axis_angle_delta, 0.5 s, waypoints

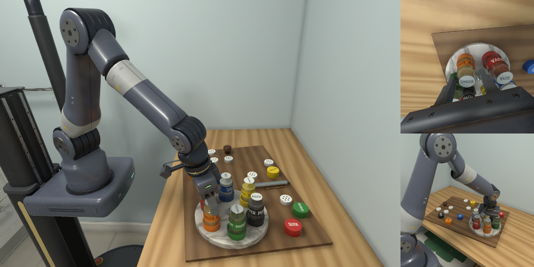R 507 -146 115, 20 7 -98, -39 92 -1, 54. Base. Camera 550 -625 556, -11 90 -43, 99 9 -6

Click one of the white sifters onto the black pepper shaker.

position: 5.3 2.9 4.1; rotation: 0.06 0.25 -0.97 7.7
base: 0.0 0.0 0.0
